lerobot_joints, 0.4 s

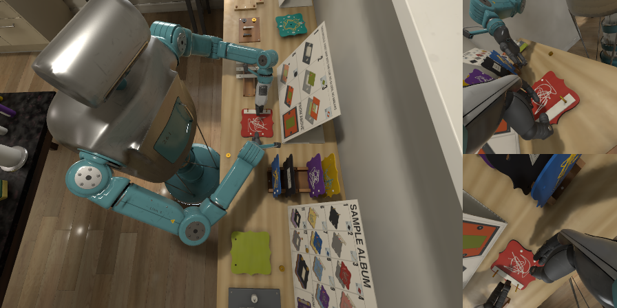R joints 67 11 -76 92 -106 72 -29, 412 124 914, -19 89 -41, 9 -40 -91, 13, tips 15 33 124, 21 61 125, 4 61 125. L joints 9 44 -1 111 79 -88 -54, 371 287 862, -5 -2 -100, -27 96 0, 18, tips 17 -24 107, 17 -70 108, 6 -44 70. Torso joints 315. Base. Camera 472 -216 1718, -16 28 -95, 94 32 -6
{"right_j1.pos": 66.5, "right_j2.pos": 11.5, "right_j3.pos": -75.9, "right_j4.pos": 91.6, "right_j5.pos": -106.1, "right_j6.pos": 71.5, "right_j7.pos": -29.5, "right_grip.pos": 14, "right_thumb_x.pos": 15.0, "right_thumb_y.pos": 32.7, "right_thumb_z.pos": 123.9, "right_index_x.pos": 20.7, "right_index_y.pos": 60.7, "right_index_z.pos": 125.5, "right_middle_x.pos": 3.9, "right_middle_y.pos": 60.7, "right_middle_z.pos": 125.0, "left_j1.pos": 8.7, "left_j2.pos": 43.6, "left_j3.pos": -0.6, "left_j4.pos": 111.2, "left_j5.pos": 78.5, "left_j6.pos": -87.6, "left_j7.pos": -53.6, "left_grip.pos": 18, "left_thumb_x.pos": 17.0, "left_thumb_y.pos": -24.2, "left_thumb_z.pos": 106.7, "left_index_x.pos": 16.8, "left_index_y.pos": -69.9, "left_index_z.pos": 108.2, "left_middle_x.pos": 6.3, "left_middle_y.pos": -44.0, "left_middle_z.pos": 69.5, "t1.pos": 314.6, "forward.pos": 0.0, "left.pos": 0.0, "turn_left.pos": 0.0}

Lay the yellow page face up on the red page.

{"right_j1.pos": 66.5, "right_j2.pos": 11.5, "right_j3.pos": -75.9, "right_j4.pos": 91.6, "right_j5.pos": -106.1, "right_j6.pos": 71.5, "right_j7.pos": -29.4, "right_grip.pos": 14, "right_thumb_x.pos": 14.9, "right_thumb_y.pos": 32.8, "right_thumb_z.pos": 123.9, "right_index_x.pos": 21.2, "right_index_y.pos": 61.0, "right_index_z.pos": 125.5, "right_middle_x.pos": 3.8, "right_middle_y.pos": 60.2, "right_middle_z.pos": 125.0, "left_j1.pos": 9.7, "left_j2.pos": 44.5, "left_j3.pos": 0.0, "left_j4.pos": 112.7, "left_j5.pos": 80.0, "left_j6.pos": -89.0, "left_j7.pos": -51.5, "left_grip.pos": 19, "left_thumb_x.pos": 17.0, "left_thumb_y.pos": -24.2, "left_thumb_z.pos": 106.7, "left_index_x.pos": 17.0, "left_index_y.pos": -69.7, "left_index_z.pos": 107.4, "left_middle_x.pos": 6.3, "left_middle_y.pos": -43.7, "left_middle_z.pos": 73.7, "t1.pos": 314.6, "forward.pos": 0.0, "left.pos": 0.0, "turn_left.pos": 0.0}
